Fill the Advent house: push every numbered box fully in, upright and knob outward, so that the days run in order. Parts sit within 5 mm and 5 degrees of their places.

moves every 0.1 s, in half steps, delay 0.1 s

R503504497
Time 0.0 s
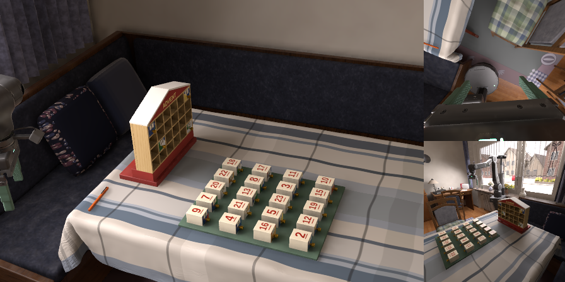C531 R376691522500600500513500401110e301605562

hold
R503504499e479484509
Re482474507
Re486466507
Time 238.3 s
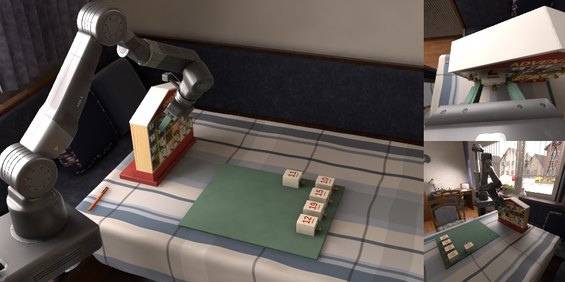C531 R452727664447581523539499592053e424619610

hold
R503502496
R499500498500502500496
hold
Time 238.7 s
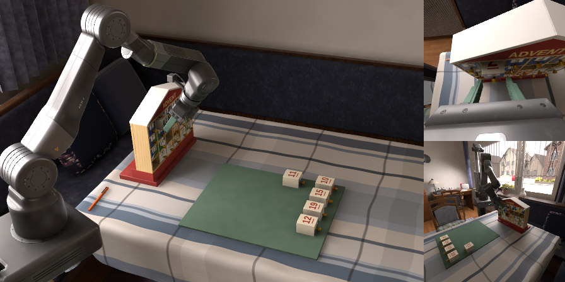C531 R456727662447581523539499592053e426620609

hold
R497502499500498500496
hold
R500502500500500500496
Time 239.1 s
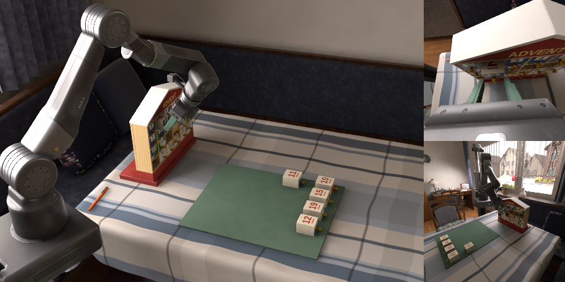C531 R456727662447581523540500592045e426620609

R499500498
R499500498500500500496
hold
R497502499500500500496
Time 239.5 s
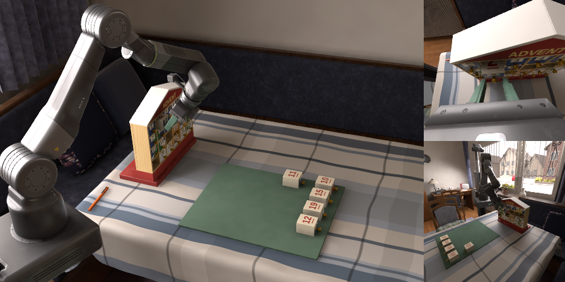C531 R456727662447581523539500592037e426620609

hold
R497500499500500500496
hold
R499500498502500499496
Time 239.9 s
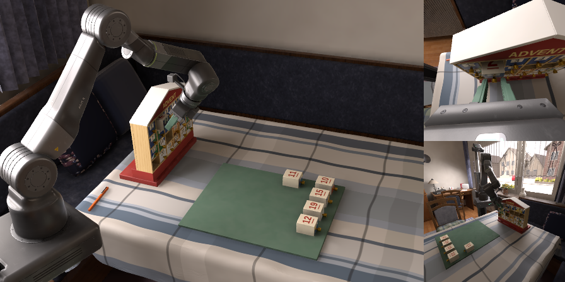C531 R456727662446581523539500592029e426620609

hold
R499502498500500500496
hold
hold
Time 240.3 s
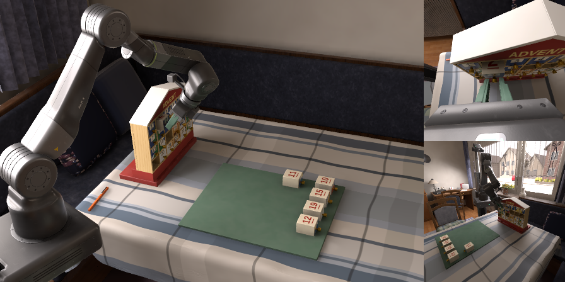C531 R456727662447581524539499592021e426620609

R496500500
R487500505
R475500509
R472502511
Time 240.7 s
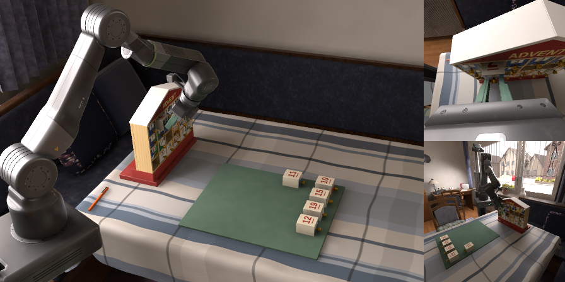C531 R455727662447581523539500592021e425620610

R470502511
R473502510
R480502506
R488502502
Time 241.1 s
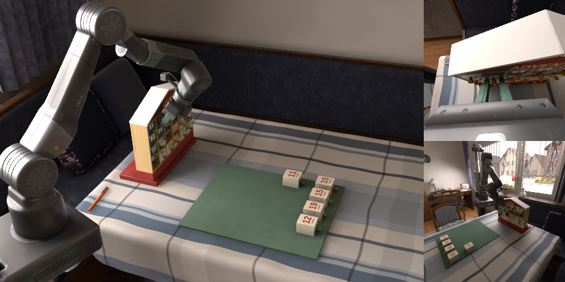C531 R450727665447581523539499592021e422619610

hold
hold
R516500492500500500534
R540502481499500498500
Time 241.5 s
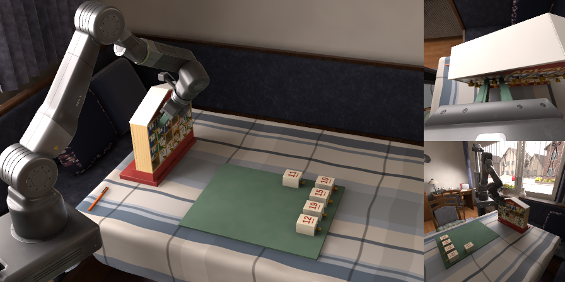C531 R448727665447581523539500592021e422618610

R565506465497500495500
R582510450496500493500
R588512440497500490500
R586516436496500488500
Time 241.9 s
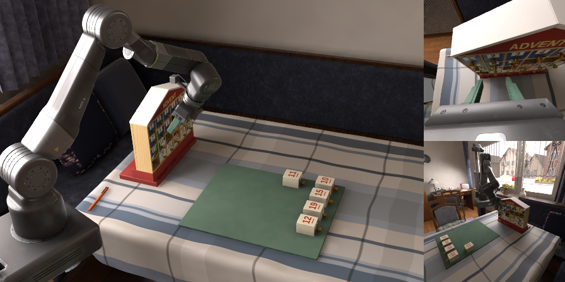C531 R461728658449583522539500592055e428621608

R585518434495500487500
R585518434495500487500
R584518433493500486500
R584518433493500486500
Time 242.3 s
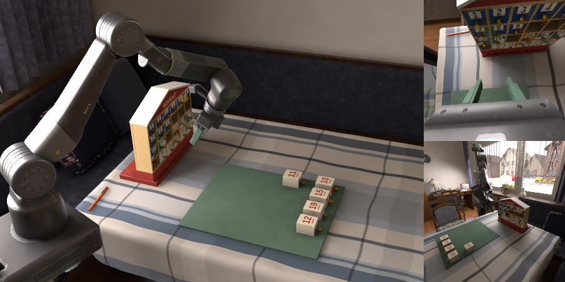C531 R481731644457588519539499592055e437625603

R584518433494500485500
R584520433494498485500
R583518434494498485500
R583518434494500485500
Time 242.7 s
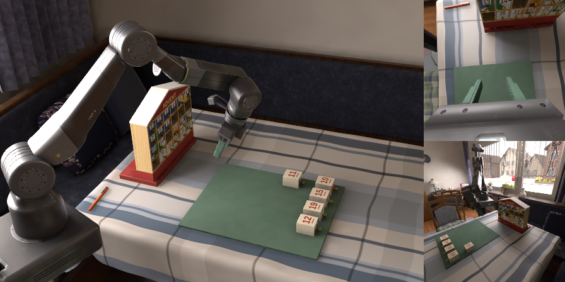C531 R500735629466593515539500592055e445630598

R583518431493500483500
R584520433492500484500
R583520434494500485500
R583522434494500485500
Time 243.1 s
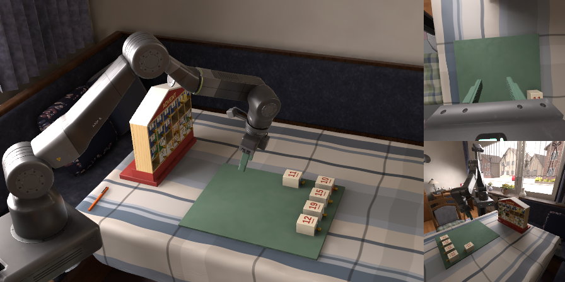C531 R519739615476597510538500592055e453636593

R583522434494500485500
R581524435494500485500
R581526435494500485500
R579530435493500486500
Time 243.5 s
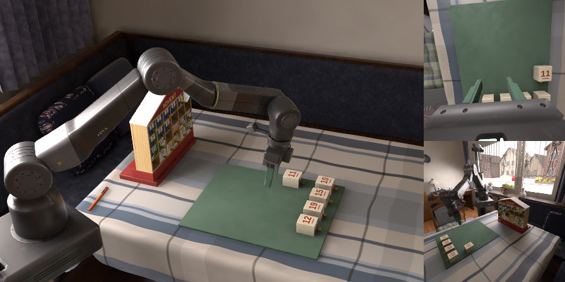C531 R537744600487599506538499592055e462646587

R575536440493500488500
R568542446496500488500
R554548456497500490500
R536550470498500492500
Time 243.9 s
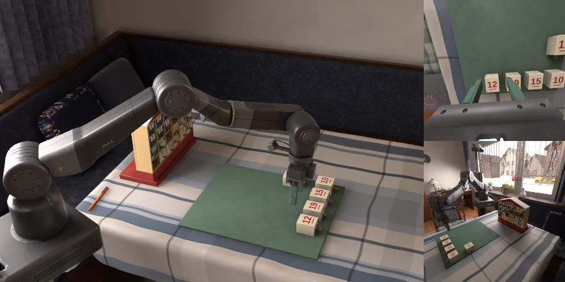C531 R554751587495600502538500592055e470660581

R519542485497500495500
R506532494497500495500
R500522500
R497514499
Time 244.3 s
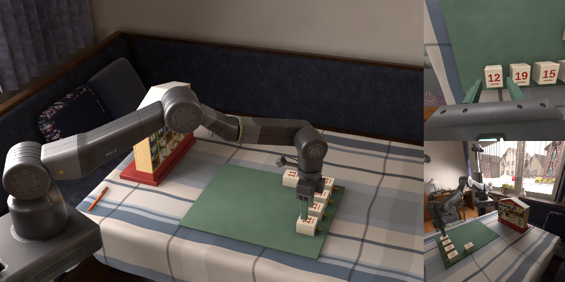C531 R560761582500600500538500592055e473669580

hold
hold
hold
hold
hold
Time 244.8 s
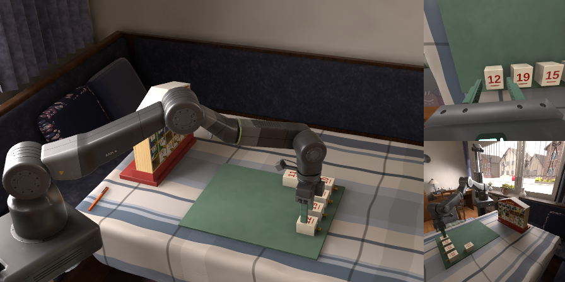C531 R560762582500600500538500592055e474670580

R500516500
R502534499500502500500
R499548498
R499548498
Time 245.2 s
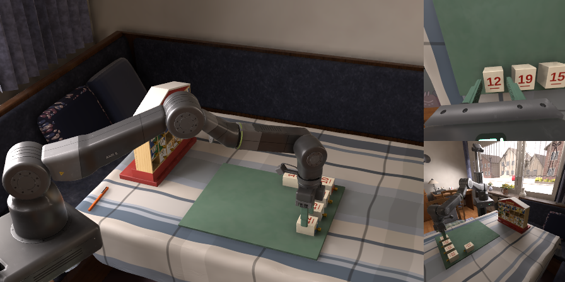C531 R561767582500600500539500592055e474673580

R497540499
R497526499
R497514499
R498504501
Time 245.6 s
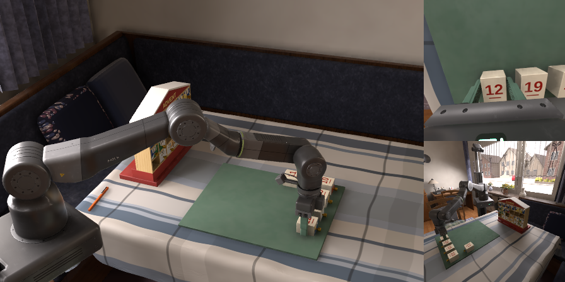C531 R561775582500600500539500592055e476679580

hold
R497498499500500500496
hold
hold
R496500502
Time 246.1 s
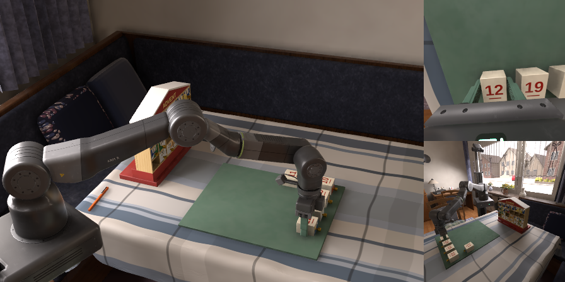C531 R561775582500600500539500592055e476680580

R496500502500500500496
hold
R497500499500500500496
hold
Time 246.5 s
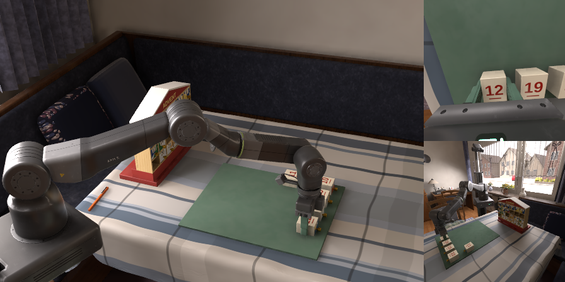C531 R561775582500600500539500592047e476679580

hold
hold
R497478499500500500496
R498454501
R494438506
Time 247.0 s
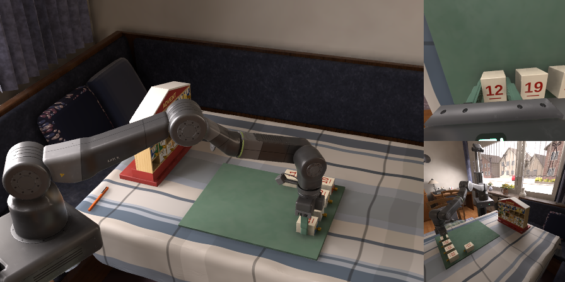C531 R560773582500600500539500592045e475678580

R486438512
R469440530
R449446550
R435456566
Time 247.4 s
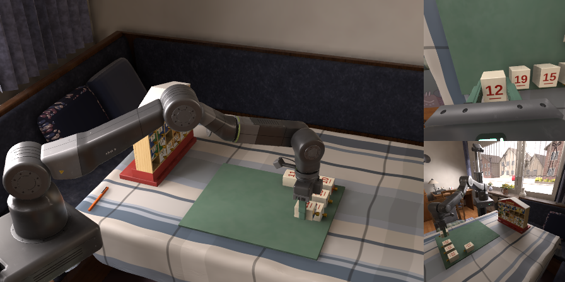C531 R558760585500600500539500592045e472666582

R427468575
R422480580
R423486581
R423492581
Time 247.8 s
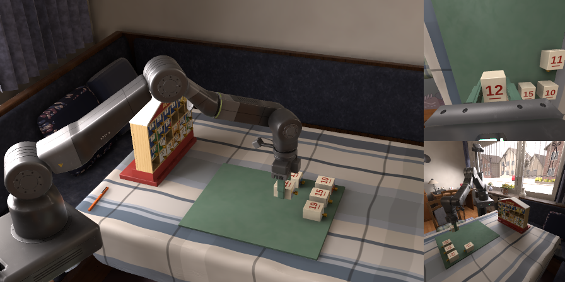C531 R543753601500600500539500592045e462649590

R422498580
R421504581
R421510581
R423516581
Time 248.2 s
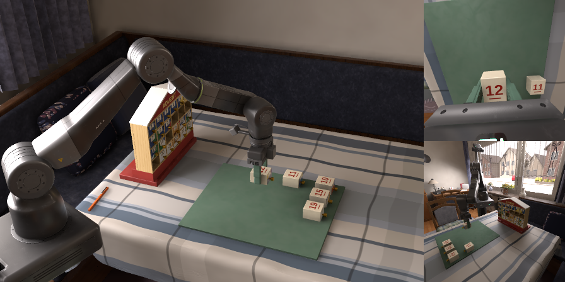C531 R526752619500600500539500592045e453641600

R424522579
R428528577
R432534572
R443542560
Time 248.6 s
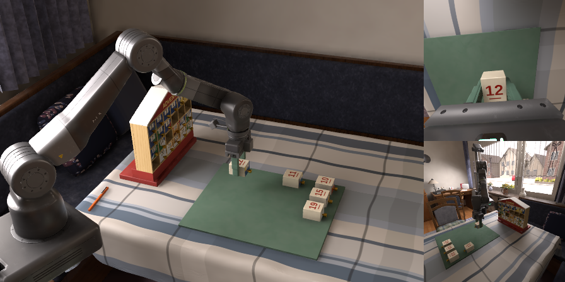C531 R512756634500600500539500592045e445638610

R457548543
R473546526
R486536512502502499500
R493526504
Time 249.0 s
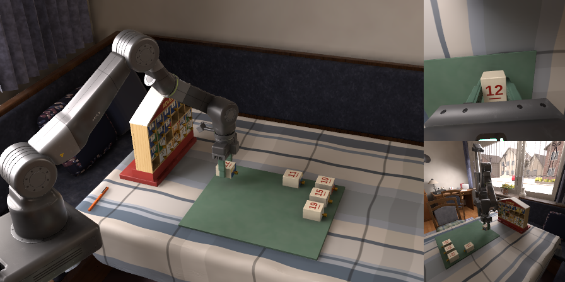C531 R500766647500600500539500592045e442643618

R496516500
R497508499
hold
hold
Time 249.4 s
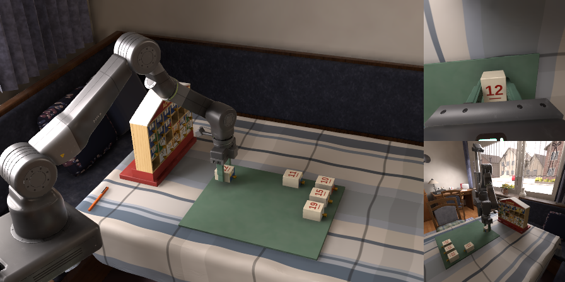C531 R500770647500600500540500592045e443645619

R500500500
hold
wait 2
R498510496
R497520495
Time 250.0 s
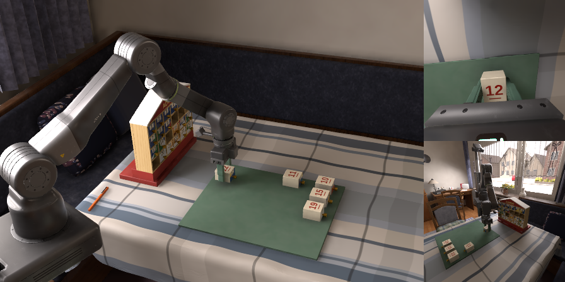C531 R500770647500600500540500592045e443645619

R498524496
R499518498500498500510
R499510498
hold
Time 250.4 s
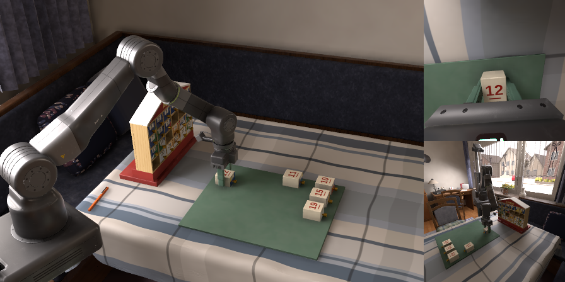C531 R500775647500600500539500592045e444647620

hold
hold
hold
R500498500501502506500
R504496498506502515500
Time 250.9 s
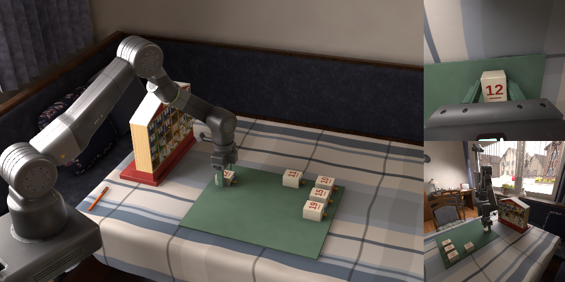C531 R500775647500600500539500592055e444648620

R507496496510500524500
R506494494513500529500
R507494496515500533500
R507498496515500533500
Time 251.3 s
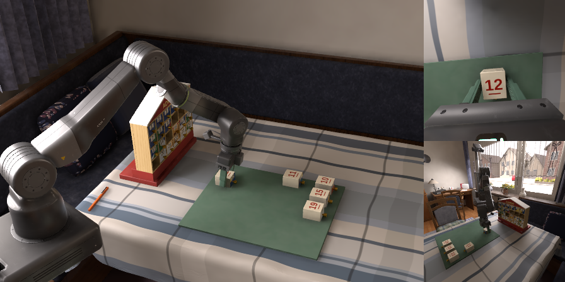C531 R501774646484598507540500592055e449651616

R506502494513500529500
R504502495511500526500
R504502498510500519500
R502502499507500512500
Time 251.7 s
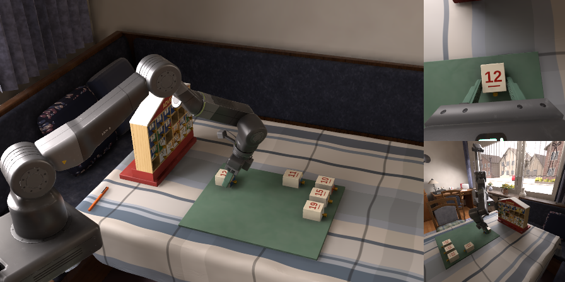C531 R503773645462591516540500592055e457660612

hold
R497500499501500502500
hold
R499502498500500500496
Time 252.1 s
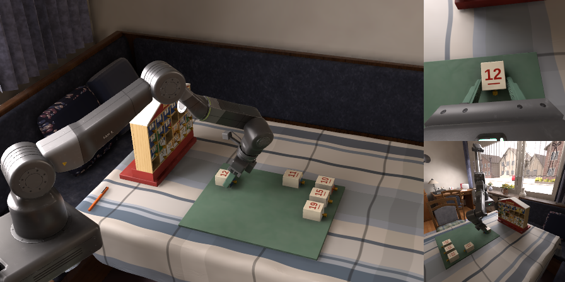C531 R503773645457588519540500592055e459664611

hold
hold
hold
hold
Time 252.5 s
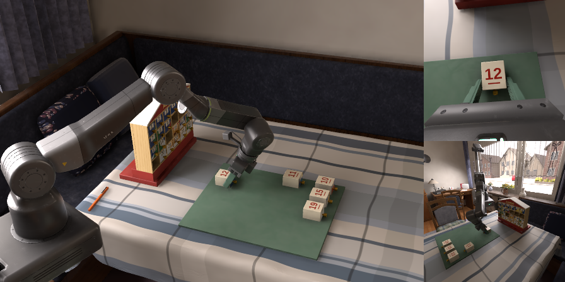C531 R503774645457588519540500592051e460664610

R498500501500500500496
hold
R497502499500500500496
hold
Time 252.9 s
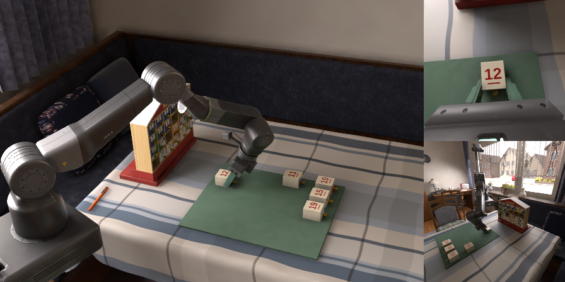C531 R503773645457588519540500592045e460664610

R497500499
hold
R497500499500500500496
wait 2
R498482501497500495500
R499460503495500491500
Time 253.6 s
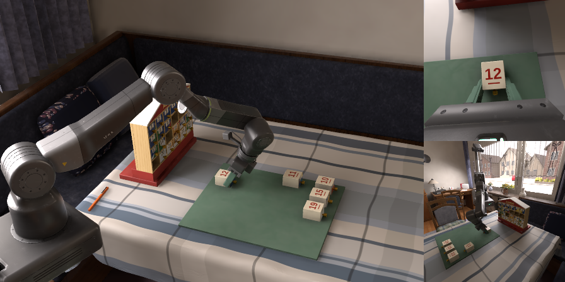C531 R503773645457588519540500592045e460664610

R497442511492500481500
R491440521489500474500
R480446535486500469500
R472456546488500468500
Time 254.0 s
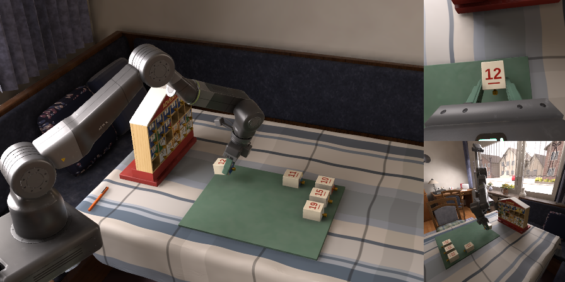C531 R502761648471595512540500592045e452651612

R475462559488498468500
R483464570487500471500
R489466585491500478500
R492464595495500487500
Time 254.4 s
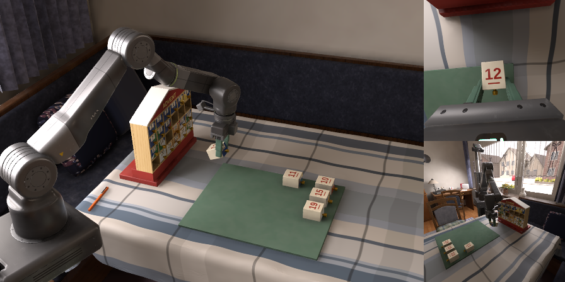C531 R498753662493600503540500592045e439641620

R490466600500500500500
R488466601507500512500
R483470595510500524500
R475470590514500531500
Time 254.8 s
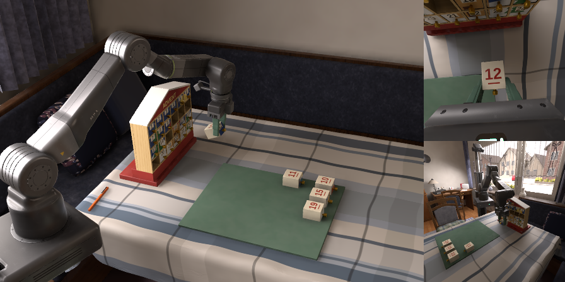C531 R496745685490599504540500592045e434647629

R472474583515500533500
R469478573515500533500
R463482558513500529500
R463486545512500523500
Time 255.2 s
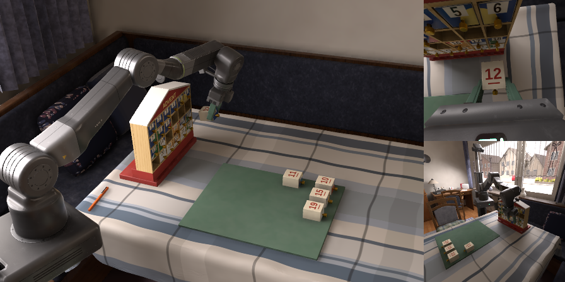C531 R489740702467594513539501592045e438662635

R464492530509500518500
R469498519506500511500
R478500509503500505500
R486500503
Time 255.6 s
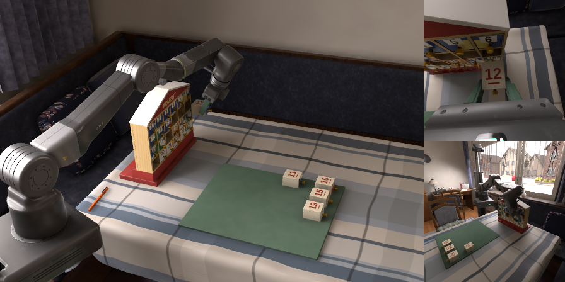C531 R482738709457589518539500592045e438668637

hold
R497500499
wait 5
R498500496
hold
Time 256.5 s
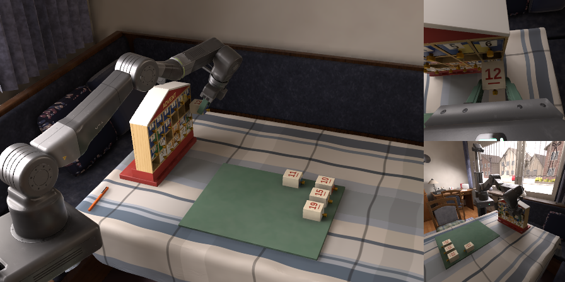C531 R481738709457588519539500592045e438667638

hold
hold
R487500500
R473500505500498500500
R472500508
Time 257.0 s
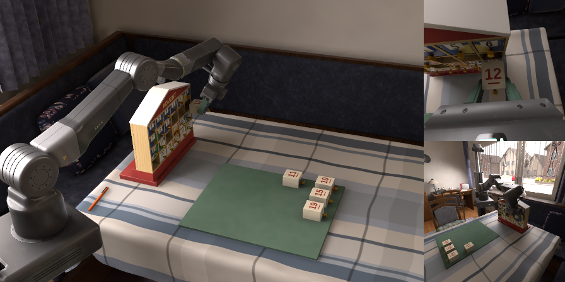C531 R480738709457588519539500592045e437666638

R479502507
R486502503
hold
hold
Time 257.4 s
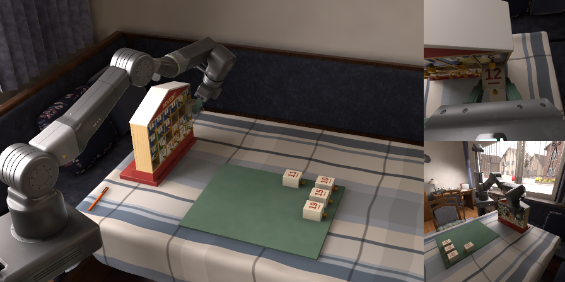C531 R476738711457588518539500592045e435663638

hold
R489500501
R480500506
R477500508
R480500506500500500510
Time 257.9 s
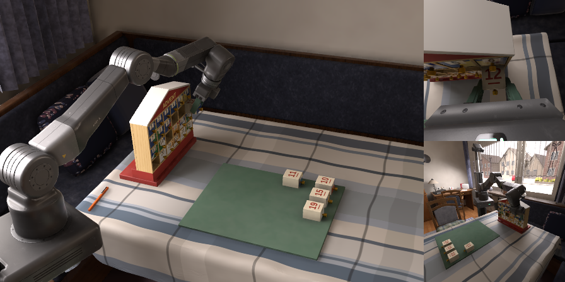C531 R475738711457588518539500592045e434662639

R489502501500500500508
R495502498
hold
hold
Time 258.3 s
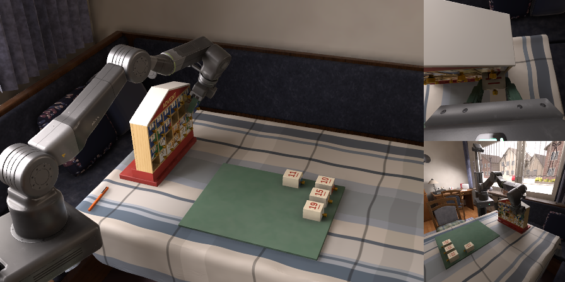C531 R472738712457589518539500592045e432661639

R499500498
R501500497501500502500
R508500494501500506500
R516500492503500510500
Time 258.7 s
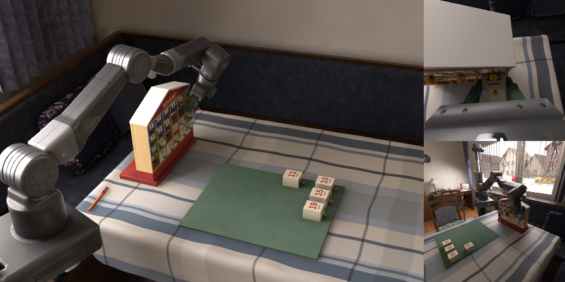C531 R472738713457588518539500592053e432661639

R523502488506502511500
R525502487507502512500
R518500488506502511500
R513500491504500507500
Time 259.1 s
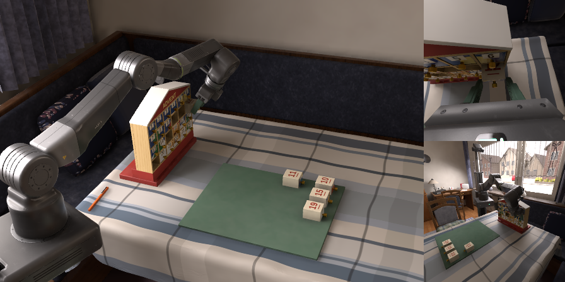C531 R476738711450584521539500592053e438667637

R504500495502500504500
hold
hold
R499500498500500500496
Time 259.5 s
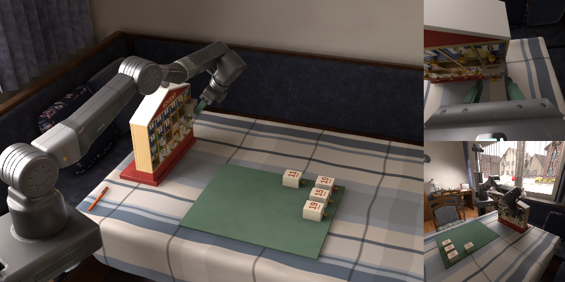C531 R478738710447582523540500592053e440669637

hold
hold
hold
R496500497500500500496
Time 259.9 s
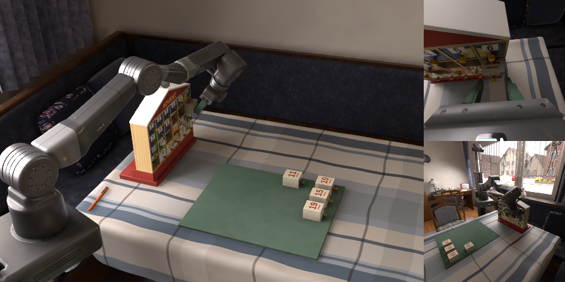C531 R479738710447582523540500592049e440670637

hold
R499500498500500500496
R499500498
R499500498500500500496
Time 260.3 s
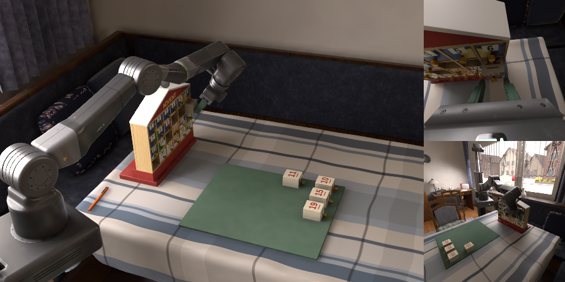C531 R478738710447582523540500592041e440670637

hold
R498502496500500500496
hold
R499500498500500500496
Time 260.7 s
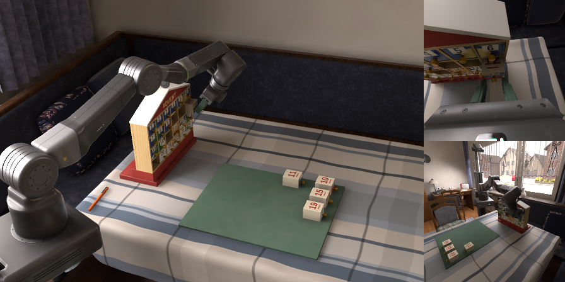C531 R478738710447582523540501592033e440670637

hold
R497500499500500500496
hold
R498500496502500499496
